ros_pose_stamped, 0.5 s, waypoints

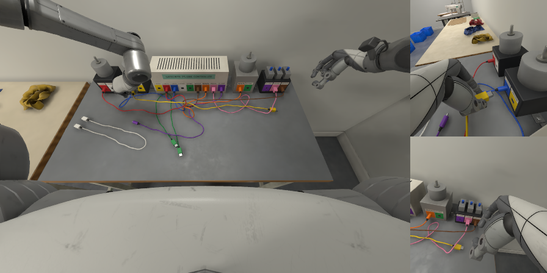R 530 -392 1048, 9 33 -94, 96 -26 0, 13, tips 16 30 122, 18 71 123, 7 47 80, -11 44 71. L 613 344 919, 42 7 -91, 17 -99 0, 3, tips 16 -37 135, 17 -64 136, 7 -49 67, -11 -46 60. Base. Head 0 62. Camera 119 -2 1391, 47 0 -88, 0 -100 0
right_pose: {position: {x: 0.5298, y: -0.3923, z: 1.0481}, orientation: {x: -0.783, y: -0.597, z: -0.140, w: 0.105}}
right_gripper: {position: 0.0130}
right_thumb: {thumb_x: 0.0163, thumb_y: 0.0302, thumb_z: 0.1220}
right_index: {index_x: 0.0177, index_y: 0.0714, index_z: 0.1234}
right_middle: {middle_x: 0.0070, middle_y: 0.0473, middle_z: 0.0797}
right_ring: {ring_x: -0.0108, ring_y: 0.0436, ring_z: 0.0712}
left_pose: {position: {x: 0.6125, y: 0.3435, z: 0.9188}, orientation: {x: -0.973, y: -0.083, z: -0.215, w: 0.017}}
left_gripper: {position: 0.0034}
left_thumb: {thumb_x: 0.0163, thumb_y: -0.0369, thumb_z: 0.1346}
left_index: {index_x: 0.0167, index_y: -0.0643, index_z: 0.1365}
left_middle: {middle_x: 0.0070, middle_y: -0.0487, middle_z: 0.0675}
left_ring: {ring_x: -0.0107, ring_y: -0.0463, ring_z: 0.0599}
base: {forward: 0.0000, left: 0.0000, turn_left: 0.000}
head: {pan: -0.001, tilt: 1.081}

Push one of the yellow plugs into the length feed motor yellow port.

right_pose: {position: {x: 0.5304, y: -0.3924, z: 1.0478}, orientation: {x: -0.783, y: -0.597, z: -0.140, w: 0.105}}
right_gripper: {position: 0.0127}
right_thumb: {thumb_x: 0.0160, thumb_y: 0.0304, thumb_z: 0.1220}
right_index: {index_x: 0.0171, index_y: 0.0714, index_z: 0.1234}
right_middle: {middle_x: 0.0070, middle_y: 0.0474, middle_z: 0.0799}
right_ring: {ring_x: -0.0108, ring_y: 0.0436, ring_z: 0.0706}
left_pose: {position: {x: 0.6499, y: 0.3489, z: 0.8712}, orientation: {x: -0.976, y: -0.023, z: -0.216, w: 0.004}}
left_gripper: {position: 0.0000}
left_thumb: {thumb_x: 0.0203, thumb_y: -0.0720, thumb_z: 0.1185}
left_index: {index_x: 0.0239, index_y: -0.0277, index_z: 0.1183}
left_middle: {middle_x: 0.0069, middle_y: -0.0488, middle_z: 0.0675}
left_ring: {ring_x: -0.0108, ring_y: -0.0462, ring_z: 0.0599}
